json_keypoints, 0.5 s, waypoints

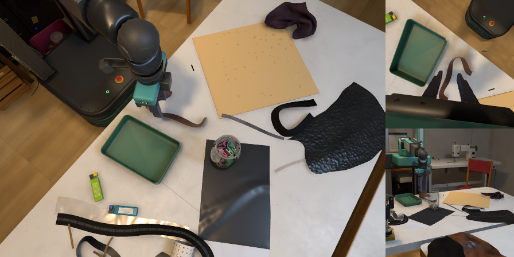R 721 -94 81, 0 0 -100, -46 89 0, 45. Camera 965 -261 679, -20 26 -94, 81 59 0
{"arm": {"points": [721.4, -93.9, 201.2, 736.0, -123.0, 81.2, 706.5, -65.5, 81.1]}}

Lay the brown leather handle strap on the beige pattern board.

{"arm": {"points": [718.6, -94.4, 142.1, 733.0, -123.4, 22.2, 704.1, -65.7, 22.1]}}
